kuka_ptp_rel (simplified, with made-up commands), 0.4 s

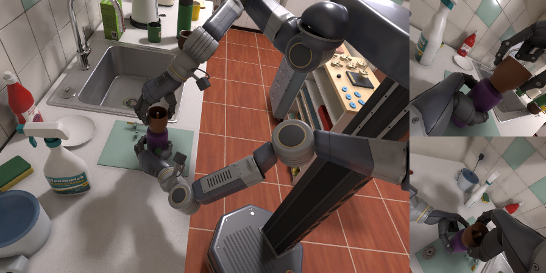R joints 73 98 -96 112 66 -56 54, 482 -292 198, -1 0 -100, 100 -7 -1, 51, tips 16 14 124, 24 80 125, 6 80 125, -10 43 55, -22 41 51. L joints -51 66 114 35 -4 -67 -39, 484 -288 93, -49 -84 -24, -86 51 1, 58, tips 15 -11 124, 24 -83 125, 6 -83 126, -10 -43 56, -22 -42 51. Torso joints 700. Base. Camera 661 214 720, -39 -56 -73, -89 43 14

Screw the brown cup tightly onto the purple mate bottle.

R: PTP_REL {A1 -16.30, A2 0.45, A3 -0.47, A4 -3.70, A5 -3.91, A6 -30.58, A7 45.30}
R: GRIP(36.1)
L: PTP_REL {A1 -0.15, A2 0.13, A3 -0.01, A4 0.26, A5 -0.03, A6 -0.09, A7 0.09}
L: GRIP(43.1)
SET_torso({t1 -1.0})
